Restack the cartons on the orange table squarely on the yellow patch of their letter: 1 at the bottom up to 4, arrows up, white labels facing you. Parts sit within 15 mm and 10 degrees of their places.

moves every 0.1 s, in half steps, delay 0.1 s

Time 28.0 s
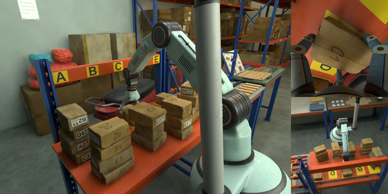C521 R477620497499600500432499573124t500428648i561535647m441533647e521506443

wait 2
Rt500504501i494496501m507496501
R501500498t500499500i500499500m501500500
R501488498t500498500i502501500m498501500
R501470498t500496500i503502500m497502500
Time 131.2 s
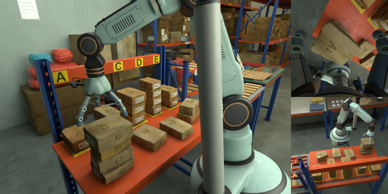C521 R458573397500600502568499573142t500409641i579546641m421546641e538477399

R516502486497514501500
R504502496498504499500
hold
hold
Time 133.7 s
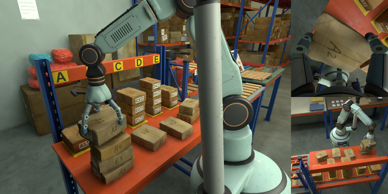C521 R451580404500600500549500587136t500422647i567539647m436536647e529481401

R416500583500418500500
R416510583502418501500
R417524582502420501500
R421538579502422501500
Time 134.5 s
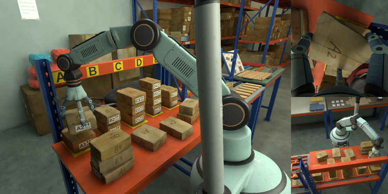C521 R417595436500600500443501582136t500422648i567539647m436536647e497509414

R471556526502472501500
R485542513499486502500
R496524504
R500512500
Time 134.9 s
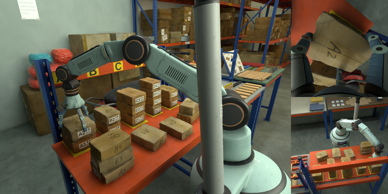C521 R413605440500600499432501573136t500422648i567539647m436536647e492518416

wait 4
Rt499507502
R500506500t500503501i495497502m506497502
R500502500t500499500i501500500m499500500
R501488498t500498500i502501500m498501500
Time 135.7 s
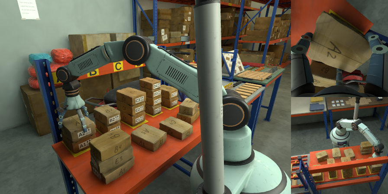C521 R413605440500600500432500573138t500421647i568539647m435537647e492518416

R504472500500502500500t500496499i503502499m496502500
R514450503500510500500t500493497i506504497m491506498
R532438507500522500500t500495498
R556436512500542500500i503502499
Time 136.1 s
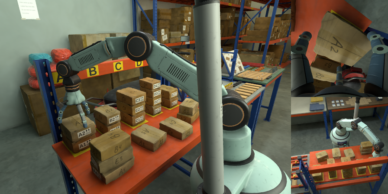C521 R416596441500600500438500578142t500415645i574542645m427542645e496511416

R581440516501560498500m499501499
R604450520501576498500
R617460525500586500500i499500500
R623466526498590499500
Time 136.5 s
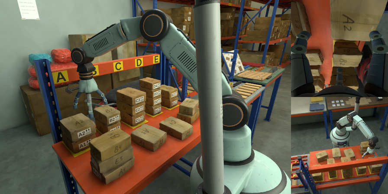C521 R437585445499600500488500599142t500414645i574543645m426543645e514494416

R625466527499590497500
R623468526499590497500
R623470526501592498500
R623478526501592498500
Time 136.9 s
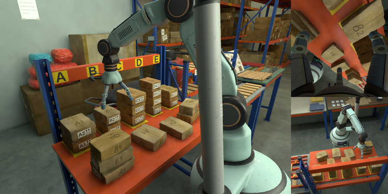C521 R465578451499600500554500584142t500415645i574543645m426543645e535481412

R622488525499590497500
R618508523499586497500
R615528524499584497500
R611550524499582497500
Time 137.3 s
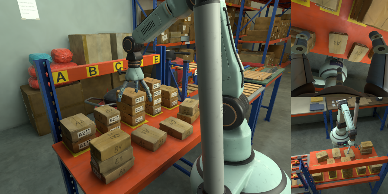C521 R491579456499600500595501533142t500415645i574543645m426543645e549476407

R606564524501578498500
R605574523501578498500
R603576522501576498500
R603576522501574498500
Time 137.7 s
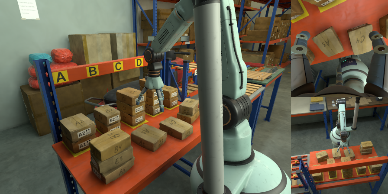C521 R514595461499600500597501474142t500415645i574543645m426543645e551475408

R599576520501572498500
R585570518501562498500
R569564514501548498500
R544550511501532498500
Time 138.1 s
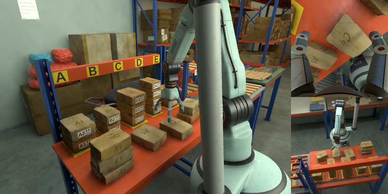C521 R533610465499600500574500433142t500415645i574543645m426543645e550478417

R523532507501518498500
R510516503
hold
hold
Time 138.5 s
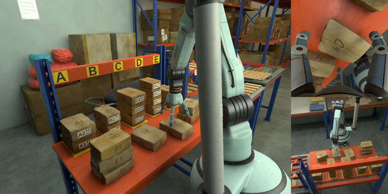C521 R536614466500600500568500427142t500415645i574543645m426543645e549479421

R500500500500500500500
hold
R500502500t500507502i496497502m504498502
R501512498
R502524496t500505501
R501538498i494497501m505497501
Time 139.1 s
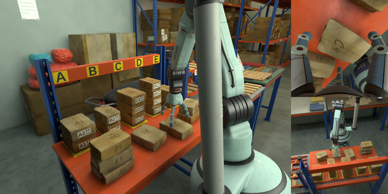C521 R536616466500600500568500427142t500421647i571541646m429541646e549480423

R501546498m505497501
R499540497t500504500i496498500m504497500
R498528499i496498500m504498500
R500516500t500504500i496498500m503498500
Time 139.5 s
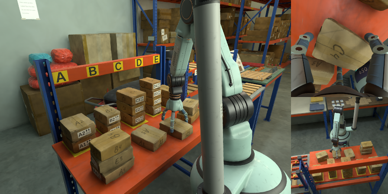C521 R536625465500600500568500427135t500424647i565538647m434538647e546484430

Rt500503500i496498500m504498500
Rt500503500i497498500m503498500
Rt500503500i501500500m503498500
Rt500503500m499501500
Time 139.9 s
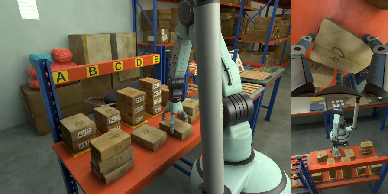C521 R536626465500600500568500427127t500428647i562535647m438535647e545485431

Rt500503500
Rt500501501i496498501m504498501
Rt500504501i491495502m509495502
Rt500508501i486492502m514492502
Rt500508501
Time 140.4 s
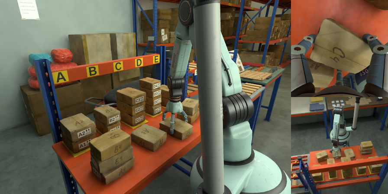C521 R536626465500600500568500427123t500431647i561534647m439534647e545485431

R500498500
R497484501500496500500
R494466504500490500500i488494502
R485442508500476500500
R475418514500460500500
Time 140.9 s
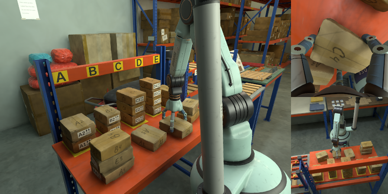C521 R535621466500600500573500431122t500431647i560534647m440534647e547481425

R463398520500444500500
R456384525500432500500
R453380528500428500500
R451382527498424499500
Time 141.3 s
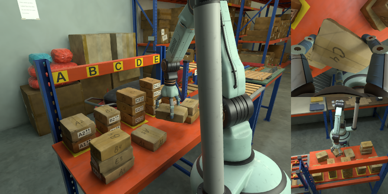C521 R527598470500600501595500470122t500431647i560534647m440534647e552476411

R448388528498422499500
R447396530500420500500
R447410530500418500500
R445424531499414502500
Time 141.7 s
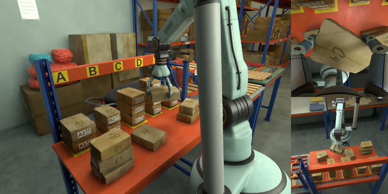C521 R515574476500600500596500529122t500431647i560534647m440534647e553475408

R439444532499408502500
R439466532500406500500
R439482532500406500500
R439494532500406500500
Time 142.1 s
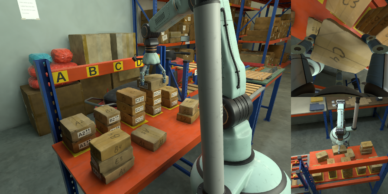C521 R502563483500600500554500584122t500431647i560534647m440534647e547478415

R438502534500404500500
R438508534499404502500
R441518533499406502500
R443526530502410501500
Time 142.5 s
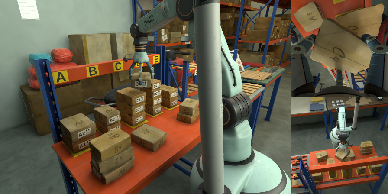C521 R489564490500600499485501599122t500431647i560534647m440534647e538484425

R452536525502422501500
R463542520500440500500
R476542513499462502500
R486536506501478503500
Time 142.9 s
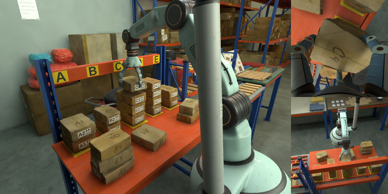C521 R479573495501600499437501577122t500431647i560534647m440534647e531490431

R495524502
R500512500
hold
R502502501500500500500
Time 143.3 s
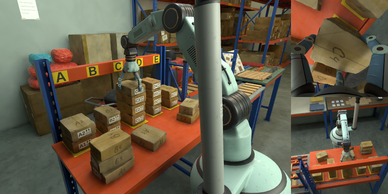C521 R478577496500600500432500573122t500431647i560534647m440534647e531491432

R500502500
hold
R500502500t500505501i492495501m509495501
Rt500502501i497498501m503498501
R500498500t500499500i501501500m499501500
R500486500t500497500i503502500m497502500
R502470501t500495500i504503500m496502500
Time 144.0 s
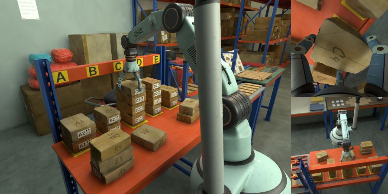C521 R478576496500600500432500573126t500430647i562535647m438535647e531491432

R513452502500492500500t500491500i507505500m493505500
R528442503500484500500i505503500m495503500
R552446508500470500500
R577458511500456500500
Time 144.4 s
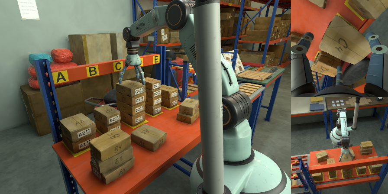C521 R484565497500600500423499564142t500421647i569539647m431539647e535487429

R600476514498440499500t500500499
R618492514498430499500
R624502515500428500500
R623508517501428498500
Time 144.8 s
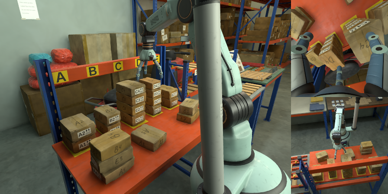C521 R509562500499600500402499519142t500421646i569539647m431539647e546482424

R623512517501426498500
R623518517501426498500
R618530514501430498500
R609544514501434498500
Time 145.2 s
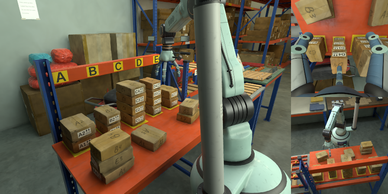C521 R535566504499600500406499465142t500421646i569539647m431539647e553480423

R600562514501440498500
R594578513499446497500
R586590511501448498500i500500499
R580594511501452498500
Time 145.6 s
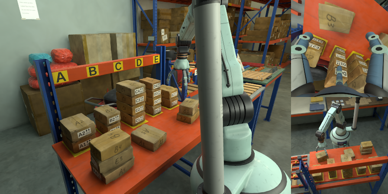C521 R556582507499600500429499430142t500421646i569539647m431539647e557482430

R568586507501460498500
R553576506501468498500
R534554503501480498500
R519536503500488500500
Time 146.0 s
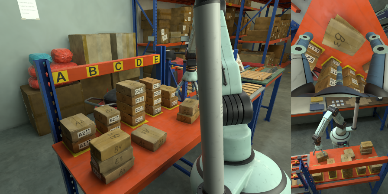C521 R568598508500600499448499415142t500421646i569539646m431539647e560486438

R508518502
hold
hold
R503512499t500506500i495497500m504498499
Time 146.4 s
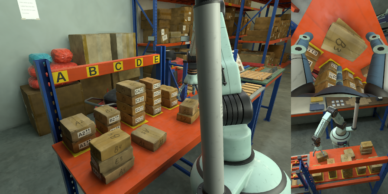C521 R569601509500600500450499413142t500421646i569539646m431539647e560487440

R507526499501498498500
R506538501i495498500m504498499
R504544500t500503500i495498500m504498500
R503542499i495497500m505497500
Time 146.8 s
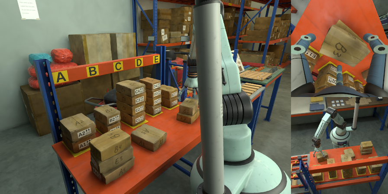C521 R570608509500600500451500413129t500427646i562536646m437536646e561490444

R500530500t500502500i495497500m505497500
R500514500t500503500i495497500m505497500
R500504500t500503500i495497500m505497500
Rt500503500i495497500m505497500
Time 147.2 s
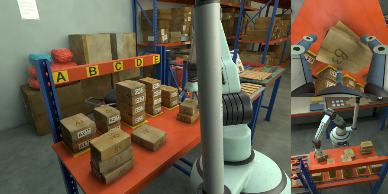C521 R570613509500600500451500413117t500431647i556532646m443533646e561492446

Rt500504500i495497500m505497500
Rt500504500i495497500m505497500
Rt500504500i495497500m501500500
Rt500504500i495497500
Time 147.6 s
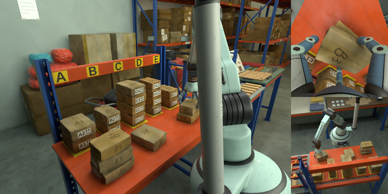C521 R570613509500600500451500413107t500436647i551529646m447530646e561492446

Rt500504500i499500500
Rt500504500
Rt500504500
Rt500504500
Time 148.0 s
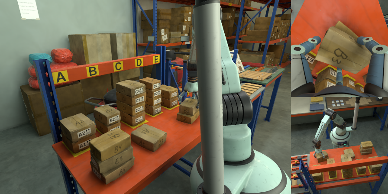C521 R570612509500600500451500413104t500441647i550529646m446531646e561492446

Rt500504500
hold
Rt500502500
hold
Rt500499500i496498501m505497501
Rt500503500i491495500m509494501
Rt500507500i487492500m514492501
Ri487493499
R500498500
